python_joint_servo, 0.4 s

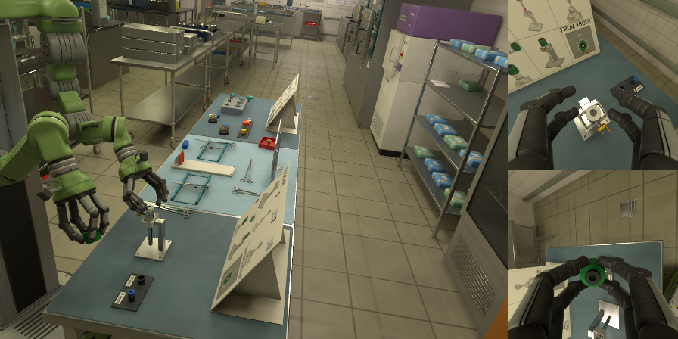R joints -2 7 38 87 37 -125 -152, 629 -208 224, 53 -10 -84, -83 -28 -48, 13, tips 19 -14 146, 18 15 146, -18 12 146, -18 -12 146. L joints -20 -23 63 73 19 -79 118, 603 29 174, 70 -19 -69, -25 -97 1, 52, tips 18 34 147, 18 -34 147, -18 -30 145, -18 31 145. Torso joints 793. Base. Camera 1243 -694 792, -36 81 -45, 89 45 10
right.servo_j([-0.035, 0.117, 0.669, 1.523, 0.644, -2.179, -2.659])
right.gripper.move(0.013)
right.move_thumb(0.019, -0.014, 0.146)
right.move_index(0.018, 0.015, 0.146)
right.move_middle(-0.018, 0.012, 0.146)
right.move_ring(-0.018, -0.012, 0.146)
left.servo_j([-0.340, -0.397, 1.101, 1.277, 0.326, -1.381, 2.052])
left.gripper.move(0.052)
left.move_thumb(0.018, 0.034, 0.147)
left.move_index(0.018, -0.034, 0.147)
left.move_middle(-0.018, -0.030, 0.145)
left.move_ring(-0.018, 0.031, 0.145)
torso.move(0.793)
base.move(0.000, 0.000, 0.000)

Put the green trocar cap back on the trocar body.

right.servo_j([-0.142, 0.234, 0.724, 1.317, 0.822, -2.393, -2.682])
right.gripper.move(0.000)
right.move_thumb(0.018, -0.005, 0.142)
right.move_index(0.018, 0.000, 0.140)
right.move_middle(-0.018, -0.002, 0.139)
right.move_ring(-0.018, 0.003, 0.140)
left.servo_j([-0.245, -0.380, 1.204, 1.266, 0.369, -1.542, 2.137])
left.move_middle(-0.018, -0.033, 0.147)
left.move_ring(-0.018, 0.034, 0.146)
